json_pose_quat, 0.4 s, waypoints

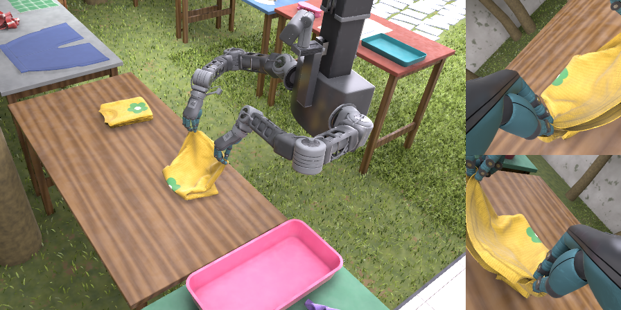R 483 -243 170, -2 -2 -100, 78 62 -3, 0, tips 15 37 125, 21 51 126, 4 51 126, -12 47 121. L 449 -10 172, -5 1 -100, -99 16 5, 0, tips 16 -40 125, 21 -51 126, 9 -53 126, -12 -47 122. Base. Camera 1093 1228 1335, -37 -68 -63, -90 44 6
{"right": {"position": [0.483, -0.243, 0.170], "rotation": [0.006, -0.436, -0.900, 0.012], "gripper": 0.000, "thumb": [0.015, 0.037, 0.125], "index": [0.021, 0.051, 0.126], "middle": [0.004, 0.051, 0.126], "ring": [-0.012, 0.047, 0.121]}, "left": {"position": [0.449, -0.010, 0.172], "rotation": [0.015, 0.647, -0.762, -0.022], "gripper": 0.000, "thumb": [0.016, -0.040, 0.125], "index": [0.021, -0.051, 0.126], "middle": [0.009, -0.053, 0.126], "ring": [-0.012, -0.047, 0.122]}, "base": [0.000, 0.000, 0.000]}

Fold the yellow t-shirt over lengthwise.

{"right": {"position": [0.503, -0.244, 0.200], "rotation": [0.008, -0.434, -0.901, 0.012], "thumb": [0.021, 0.083, 0.099], "index": [0.018, 0.023, 0.111], "middle": [0.005, 0.036, 0.118], "ring": [-0.012, 0.048, 0.122]}, "left": {"position": [0.465, 0.002, 0.201], "rotation": [0.013, 0.647, -0.762, -0.020], "thumb": [0.022, -0.084, 0.098], "index": [0.018, -0.024, 0.111], "middle": [0.005, -0.039, 0.118], "ring": [-0.012, -0.048, 0.122]}}
